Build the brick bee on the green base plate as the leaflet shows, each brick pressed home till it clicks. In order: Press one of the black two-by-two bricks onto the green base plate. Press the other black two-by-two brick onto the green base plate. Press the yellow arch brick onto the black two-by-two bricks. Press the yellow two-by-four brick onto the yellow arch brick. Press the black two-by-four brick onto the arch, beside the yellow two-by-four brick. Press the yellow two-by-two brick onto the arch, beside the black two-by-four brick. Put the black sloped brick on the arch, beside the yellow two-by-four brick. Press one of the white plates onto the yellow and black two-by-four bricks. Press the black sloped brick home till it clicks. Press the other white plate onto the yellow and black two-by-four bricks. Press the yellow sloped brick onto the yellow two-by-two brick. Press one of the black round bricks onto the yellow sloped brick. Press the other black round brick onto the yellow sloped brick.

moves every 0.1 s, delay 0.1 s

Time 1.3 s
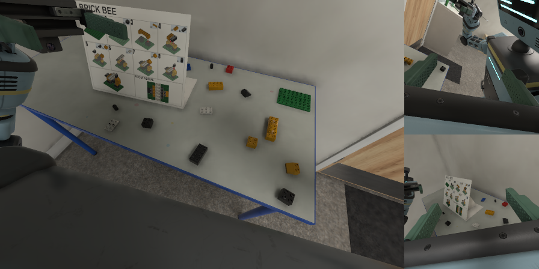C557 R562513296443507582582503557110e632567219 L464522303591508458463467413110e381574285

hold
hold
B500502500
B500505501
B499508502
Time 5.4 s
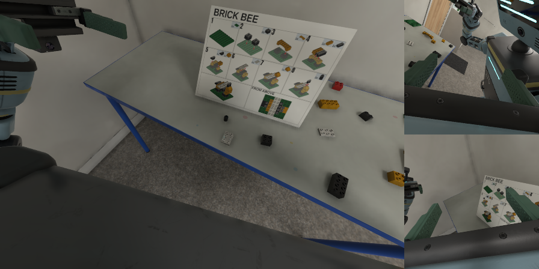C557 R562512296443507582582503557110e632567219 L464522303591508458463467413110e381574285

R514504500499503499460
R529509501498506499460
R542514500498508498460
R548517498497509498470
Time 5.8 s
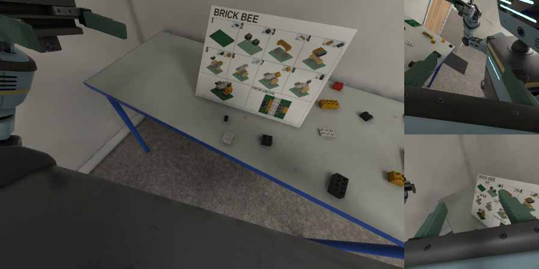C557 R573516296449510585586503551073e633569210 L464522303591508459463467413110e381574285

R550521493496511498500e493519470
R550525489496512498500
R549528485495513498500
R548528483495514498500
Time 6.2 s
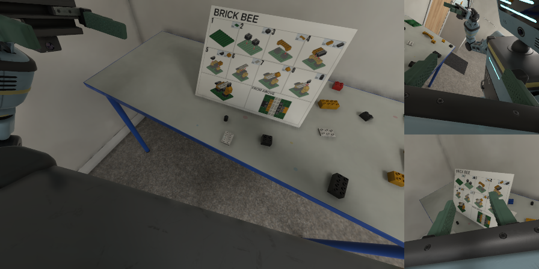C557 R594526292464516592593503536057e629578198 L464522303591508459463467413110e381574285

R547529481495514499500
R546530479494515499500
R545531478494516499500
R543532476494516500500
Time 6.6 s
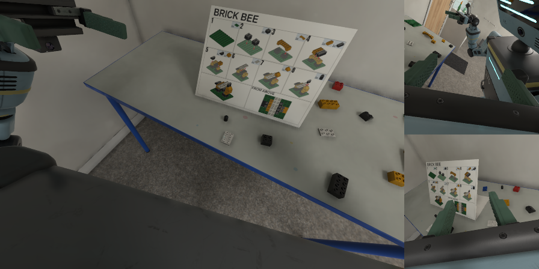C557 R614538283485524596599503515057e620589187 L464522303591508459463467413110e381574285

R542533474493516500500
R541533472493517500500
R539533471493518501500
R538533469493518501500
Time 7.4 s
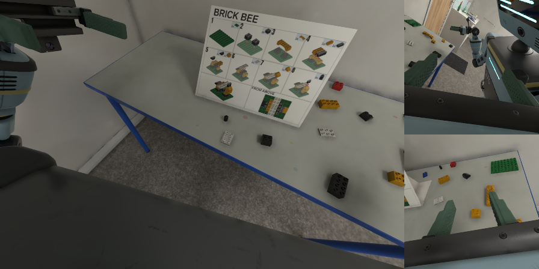C557 R645566258531542585593504464057e599602171 L464522303591508459463467413110e381574285

R525532465493518502500e476508487
R522533465493518502500
R517533468493517502500
R512534472494515501500
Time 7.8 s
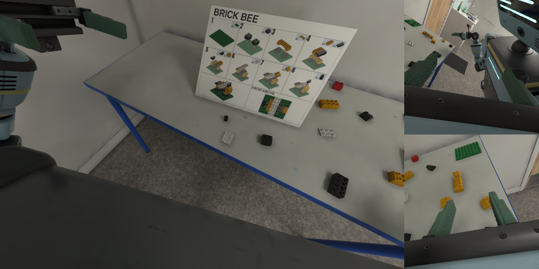C557 R655580243550551570580502441057e588605166 L464522302591508459463467413110e381574285

R502528481496510501500
R494520490498505500500
R493510497499502500500
R497504499
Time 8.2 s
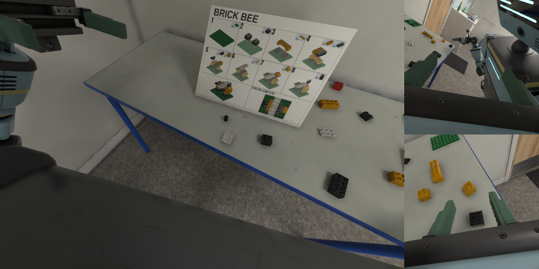C557 R654589238557554562574500433057e578608164 L464522302591508458463467413110e381574285

hold
hold
R500511502
R501524503
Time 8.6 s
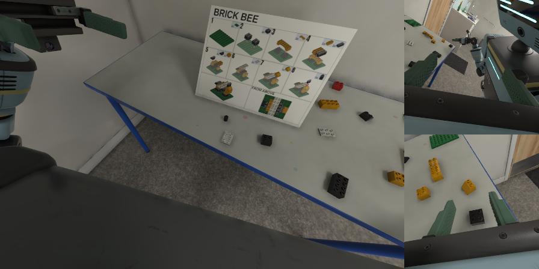C557 R654591238556554562574500433057e577608164 L464522302591508459463467413110e381574285

R501532502499499500500
R500533502
R500528501
R500520501
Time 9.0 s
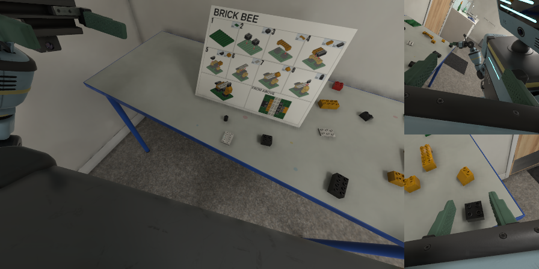C557 R655604239556555562575500433057e569610164 L464522302591508459463467413110e381574285

R500510501
R500504500
hold
hold
R500500500500500500460
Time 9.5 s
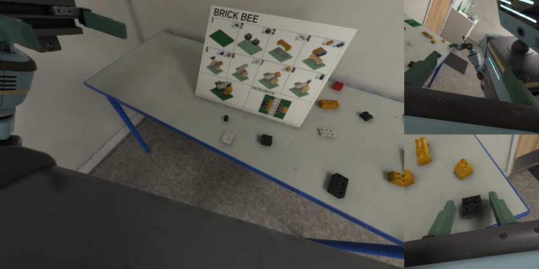C557 R655607239556555562575500433057e567610164 L464522302591508459463467413110e381574285

R500500500500500500460
R500500500500500500460
R500500500500500500460
hold
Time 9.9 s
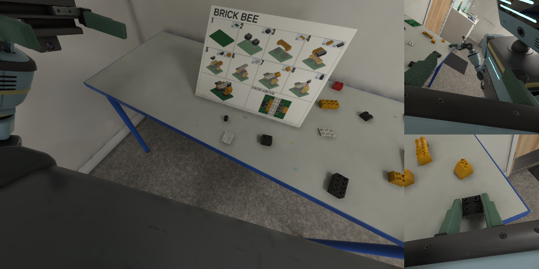C557 R655607239556555562575500433031e567610164 L464522302591508459463467413110e381574285

hold
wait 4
R500486500
R501472502
R501463510
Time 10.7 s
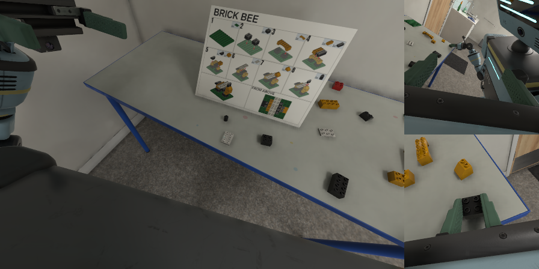C557 R655603239556555562575499433030e571610164 L464522302591508458463467413110e381574285

R500464522
R495476537500499500500
R491492548500498500500e522506533
R489499554501498500500
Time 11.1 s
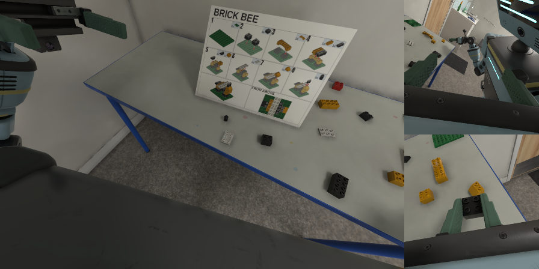C557 R653591250555555563575500434030e584610174 L464522302591508458463467413110e381574285

R490501555501498500500
R491502555500498500500
R491502555500497500500
R491502553500497500500
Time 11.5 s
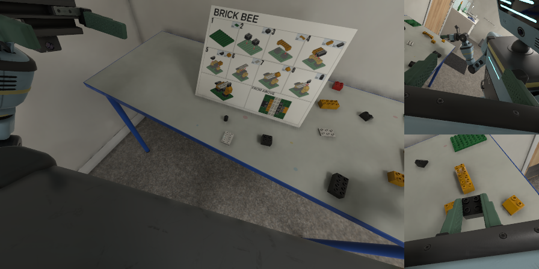C557 R649591274554555564577500436030e591612190 L464522302591508458463467413110e381574285

R491501552500497500500e520493528
R491500552501497500500e545475509
R491501554501496500500e562460502
R492502554500496500500e557456512
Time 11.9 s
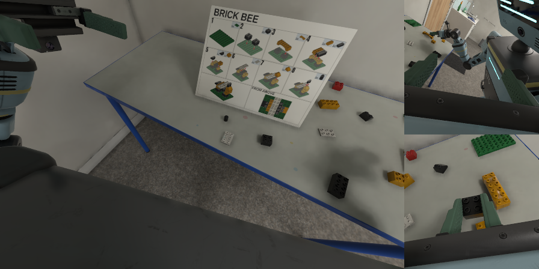C557 R646592297551554567579500439030e608603198 L464522303591508458463467413110e381574285

R492503554500496501500e542461526
R491502553500496501500e527470534
R491502554500496501500e515478540
R491501552501496500500e506484542
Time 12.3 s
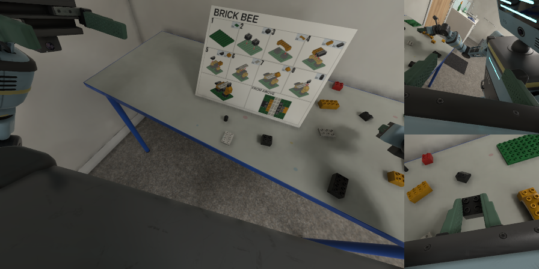C557 R642593320547555569583500444030e620589212 L464522303591508458463467413110e381574285

R491501550501496500500e499488541
R492501542500496500500e495492535
R493500532500496501500e495494527
R495501518e496497515
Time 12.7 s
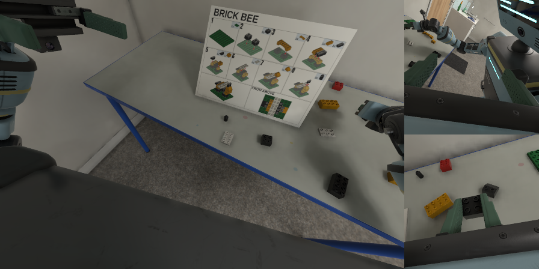C557 R639593339544555571585499448030e619585227 L464522303591508458463467413110e381574285

R498500507e498499505
Re500500501
hold
hold
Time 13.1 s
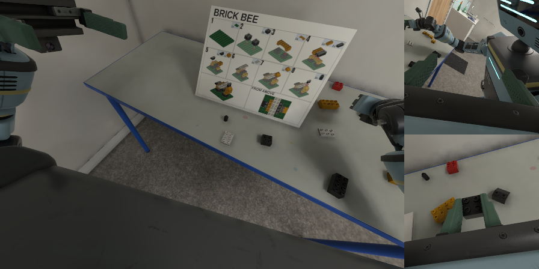C557 R638593343542555572586500449030e619585229 L464522303591508459463467413110e381574285

R500500500 B500498500
B498494500
B497489500
B496484501
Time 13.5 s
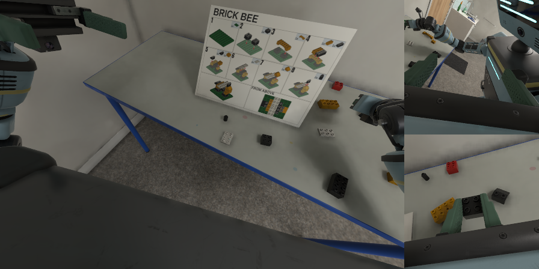C557 R638593342543555572586500449030e620585228 L464522302591508458463467413110e382574285

B494479501
B493475501
B492472501
B492469501
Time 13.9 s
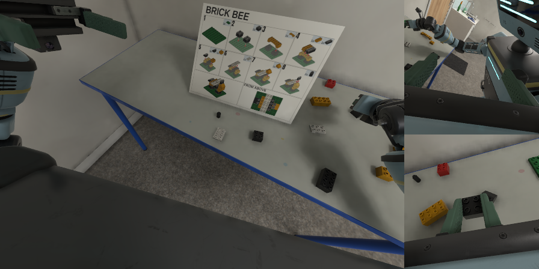C557 R638593343542555572586500449030e620585228 L464522303591508458463467413110e382574284

B491466501
B490464501
B490463501
B490463502
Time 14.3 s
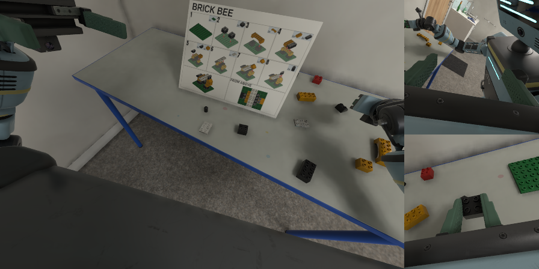C557 R638593343542555572586500449030e620585228 L464522302591508458463467413110e383574284

B490463502
B490463501
B490465501
B491467501
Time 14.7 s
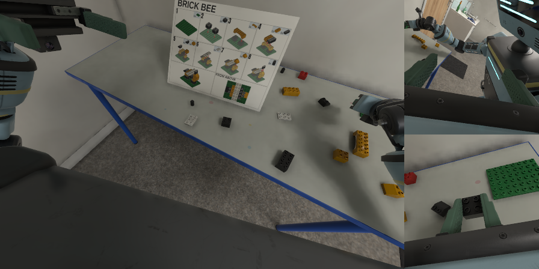C557 R638593343542555572586500449030e620585228 L464522302591508458463467413110e382574284

B492470501
B493473501
B494477501
B495481501
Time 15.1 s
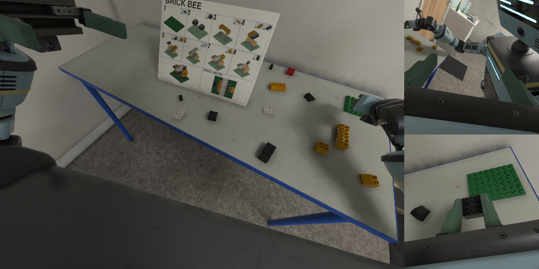C557 R638593343542555572586500449030e620585228 L464522302591508459463467413110e382574285

B496486500
B497491500
hold
hold
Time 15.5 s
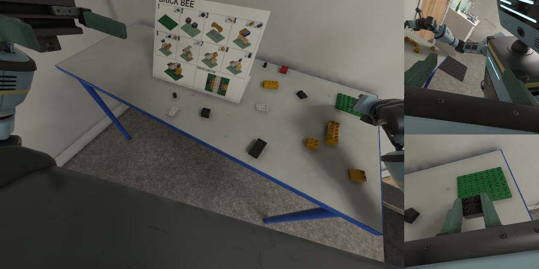C557 R638593343542555572586500449030e618585229 L464522302591508459463467413110e380574285

hold
hold
hold
hold
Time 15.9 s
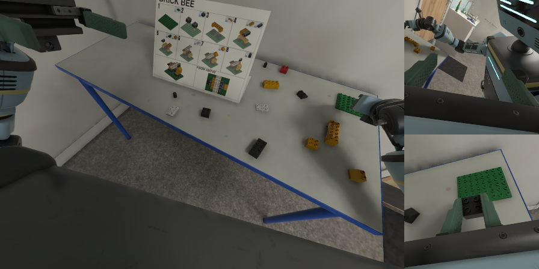C557 R638593343542555572586500449030e619585229 L464522302591508458463467413110e381574285

hold
R504499511
R508499523
R510501531
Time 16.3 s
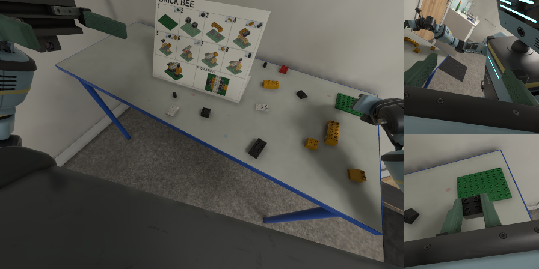C557 R639593346542555572586500449030e617584234 L464522302591508459463467413110e381574285

R511503532
R509506525500501499500
R506510515e496494513
R503508506
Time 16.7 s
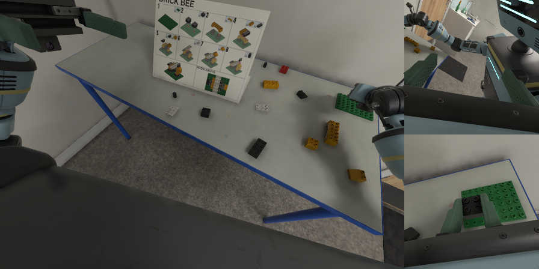C557 R643595357543555572586500449030e614581243 L464522302591508459463467413110e381574285

hold
hold
hold
R502505503
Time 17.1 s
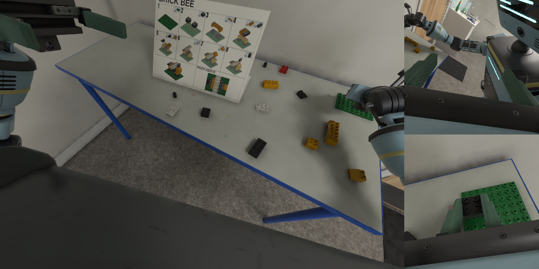C557 R644596358543555572586500448030e614580243 L464522302591508459463467413110e381574285

R504510506500500501500
R505512507
R505511506
R504509504
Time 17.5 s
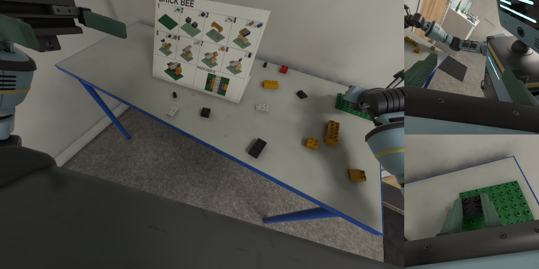C557 R646601361543555572586500448030e612580246 L464522302591508459463467413110e381574285

R502507503
hold
R500501500
hold
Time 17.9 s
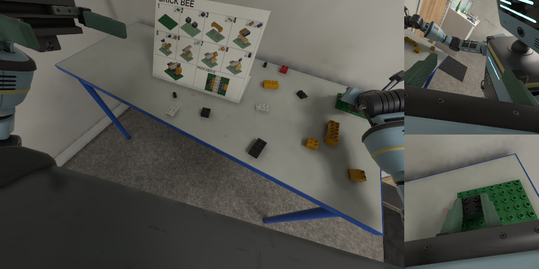C557 R646603362543555572586500448030e611580246 L464522302591508459463467413110e381574285

hold
R500501500501500500500
R501503500
R500503500e503498498
R499503500
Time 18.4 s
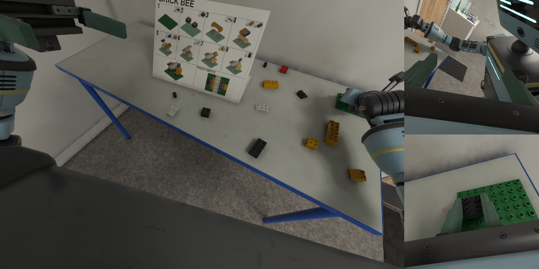C557 R647604362543554572586501448030e612580246 L464522302591508459463467413110e381574285

R501502500
R502502500
R501502499
R500503498
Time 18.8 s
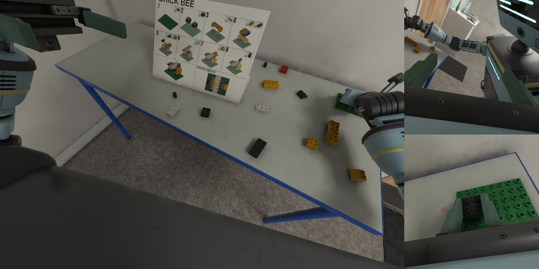C557 R647604362543554572586501449030e612580246 L464522302591508458463467413110e381574285

R500508498499500501500
R501514499497500501500
R501518499496500501500
R501519498496501502500
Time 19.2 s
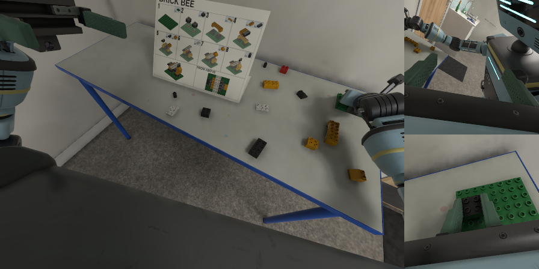C557 R647605362543555572586501449030e612580246 L464522302591508459463467413110e381574286

R501520497
R501518498
R501511499499500501500
R500503500501500501500
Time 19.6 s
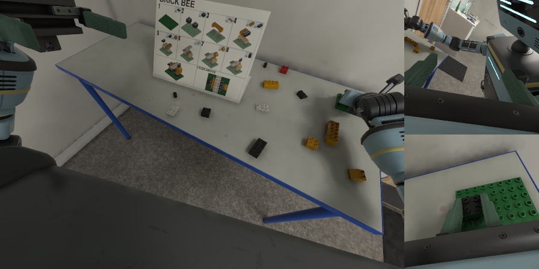C557 R647605362543555572586500449030e612580246 L464522303591508459463467413110e381574286

R500502500
hold
hold
R500502500500500500500
R500502500500500500527
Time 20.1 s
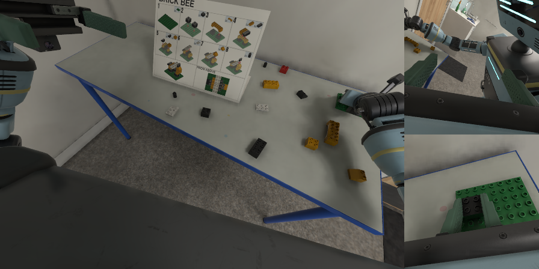C557 R647605361543555572586501449030e612580246 L464522302591508458463467413110e381574285

hold
hold
hold
R500497500
